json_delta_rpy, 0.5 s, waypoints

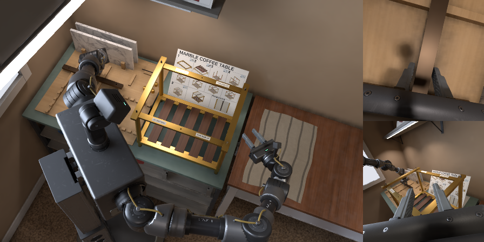R 626 -150 526, 1 99 -14, 100 -1 -1, 40. L 239 793 30, -20 24 -95, 77 64 0, 38. Base. Camera -25 -571 1849, 28 40 -87, 87 -49 5

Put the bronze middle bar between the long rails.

{"right": {"position": {"x": 0.2, "y": 0.2, "z": -0.1}}, "left": {"position": {"x": 0.6, "y": 1.4, "z": 0.0}, "rotation": {"roll": -0.1, "pitch": 0.1, "yaw": 0.0}, "grip": 0.00}, "base": {"forward": -0.1, "left": 0.0, "turn_left": 0.0}}
